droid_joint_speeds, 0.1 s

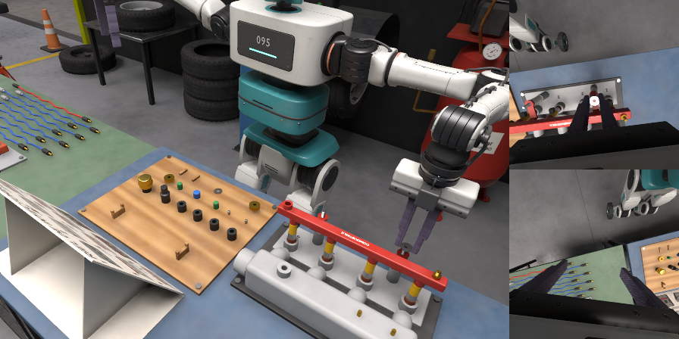R joints 164 75 -134 97 -70 115 -145, 350 -460 308, 0 0 -100, 26 97 0, 128. L joints 81 98 -74 101 92 -97 11, 328 554 130, 0 0 -100, -14 99 0, 21. Torso joints 390. Base. Camera 897 636 651, -61 -53 -60, -67 74 4

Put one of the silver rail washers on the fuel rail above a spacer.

[0.00, 0.00, 0.00, 0.00, 0.00, 0.00, 0.00, 0.00, -0.01, 0.04, 0.00, 0.04, 0.01, 0.01, 0.00, 1.00, 0.000, 0.000, 0.000, 0.00]
